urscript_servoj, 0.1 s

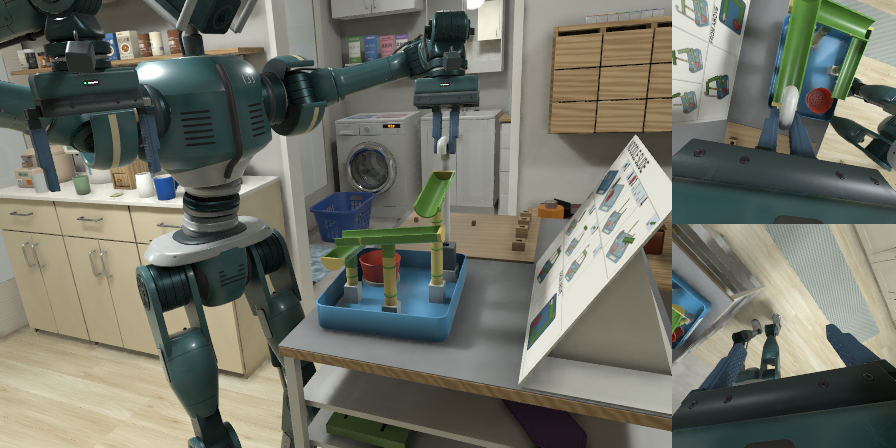R joints 134 66 -110 114 -66 102 -132, 368 -299 319, 0 0 -100, 0 -100 0, 110. L joints 111 62 -97 105 -73 84 164, 457 255 266, 13 -23 -97, -87 -50 0, 15. Torso joints 466. Base. Camera 1027 -459 423, -75 59 -31, 64 77 -8
servoj([2.3401, 1.1454, -1.9181, 1.9912, -1.1440, 1.7751, -2.3047]) # right
rq_move(0) # right
servoj([1.9371, 1.0808, -1.6922, 1.8393, -1.2752, 1.4666, 2.8565]) # left
rq_move(220) # left
set_torso([0.466])
set_base([0.000, 0.000, 0.0000])

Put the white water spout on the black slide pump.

servoj([1.9368, 1.0828, -1.6919, 1.8445, -1.2758, 1.4654, 2.8598]) # left
rq_move(255) # left
